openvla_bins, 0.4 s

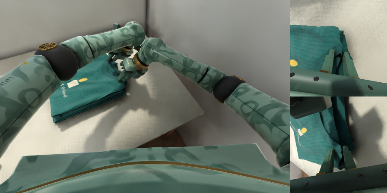R -107 -85 548, -65 41 63, 68 -4 73, 22. L -176 -202 609, -64 22 74, 74 -11 67, 22. Base. Camera 1310, 0 -47 -89

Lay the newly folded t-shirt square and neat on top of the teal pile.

136 125 130 133 133 125 63 135 124 130 135 134 127 60 128 128 128
